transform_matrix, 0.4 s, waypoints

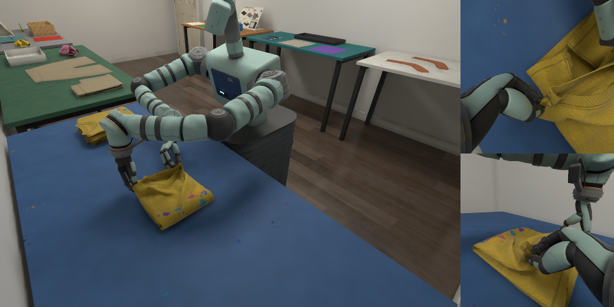R 487 159 49, 0 73 -69, 93 26 27, 0, tips 14 39 102, 19 49 106, 4 45 105. L 640 165 46, 0 67 -74, -21 72 66, 0, tips 12 -37 102, 17 -45 105, 5 -45 104. Base. Camera 780 802 582, -52 -63 -57, -77 64 0
right matrix: -0.375 0.927 0.000 0.487 0.638 0.258 0.726 0.159 0.673 0.272 -0.688 0.049; gripper: 0.000; thumb: 0.014 0.039 0.102; index: 0.019 0.049 0.106; middle: 0.004 0.045 0.105
left matrix: -0.978 -0.208 0.003 0.640 -0.152 0.723 0.674 0.165 -0.143 0.659 -0.739 0.046; gripper: 0.000; thumb: 0.012 -0.037 0.102; index: 0.017 -0.045 0.105; middle: 0.005 -0.045 0.104
base: 0.000 0.000 0.000

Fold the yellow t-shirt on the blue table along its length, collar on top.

right matrix: -0.375 0.927 0.001 0.486 0.618 0.249 0.746 0.147 0.691 0.280 -0.666 0.045; thumb: 0.016 0.062 0.089; index: 0.017 0.029 0.096; middle: 0.004 0.036 0.100
left matrix: -0.979 -0.205 0.011 0.640 -0.140 0.703 0.698 0.154 -0.150 0.681 -0.716 0.043; thumb: 0.016 -0.060 0.089; index: 0.016 -0.027 0.095; middle: 0.004 -0.037 0.100
